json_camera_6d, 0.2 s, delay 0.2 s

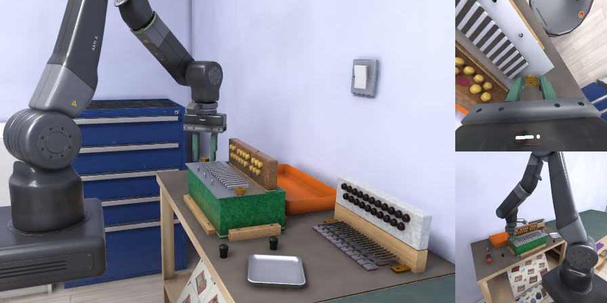R -63 13 1120, -2 97 23, -97 -7 23, 36. Base. Camera 387, 1 -97 -23
{"arm": {"position": [-0.063, 0.013, 1.120], "rotation": [-0.243, 0.219, -0.945, -0.970, -0.073, 0.232], "gripper": 0.036}, "base": [0.000, 0.000, 0.000]}

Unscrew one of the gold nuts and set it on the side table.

{"arm": {"position": [-0.063, 0.017, 1.120], "rotation": [-0.243, 0.221, -0.944, -0.970, -0.072, 0.233], "gripper": 0.000}, "base": [0.000, 0.000, 0.000]}
